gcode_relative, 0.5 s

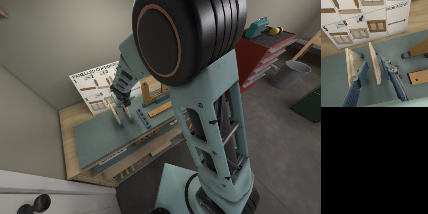R 365 484 990, 33 37 -87, 75 -66 0, 41. Base. Camera -7 154 1524, 60 16 -79, 26 -97 0

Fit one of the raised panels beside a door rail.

G91 G1 X5.8 Y6.7 Z-32.5 A0.0 B0.2 C0.1 S1.3
